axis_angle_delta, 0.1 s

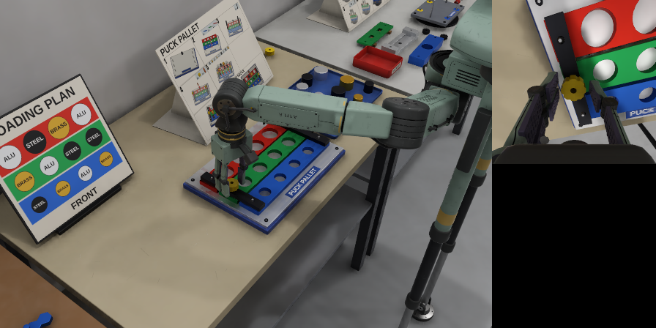R 544 497 73, 0 0 -100, -26 -96 0, 45. Base. Camera -58 1260 985, 45 -61 -66, -80 -60 1

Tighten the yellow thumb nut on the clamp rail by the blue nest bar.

position: 0.0 0.0 0.0; rotation: 0.03 0.01 1.00 3.0
base: 0.0 0.0 0.0
